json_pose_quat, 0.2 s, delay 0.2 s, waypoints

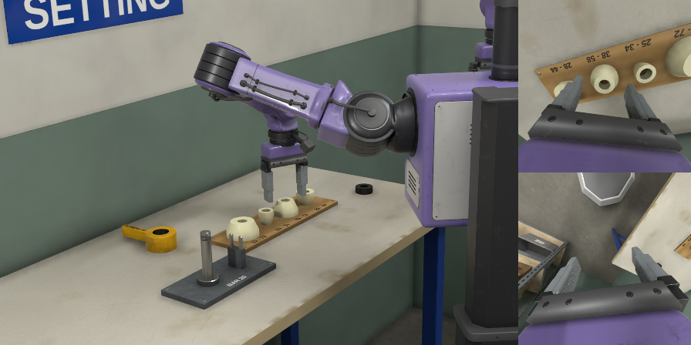R 350 -77 283, 0 0 -100, 0 100 0, 94. L 448 381 62, 0 0 -100, -41 91 0, 76. Base. Camera -1397 468 697, 95 -2 -30, -3 -100 -4
{"right": {"position": [0.350, -0.077, 0.283], "rotation": [0.001, 0.001, 1.000, 0.000], "gripper": 0.094}, "left": {"position": [0.448, 0.381, 0.062], "rotation": [0.001, 0.212, -0.977, 0.000], "gripper": 0.076}, "base": [0.000, 0.000, 0.000]}

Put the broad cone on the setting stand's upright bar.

{"right": {"position": [0.350, -0.078, 0.283]}, "left": {"position": [0.449, 0.382, 0.028], "rotation": [0.001, 0.211, -0.977, 0.000]}, "base": [0.000, 0.000, -0.001]}
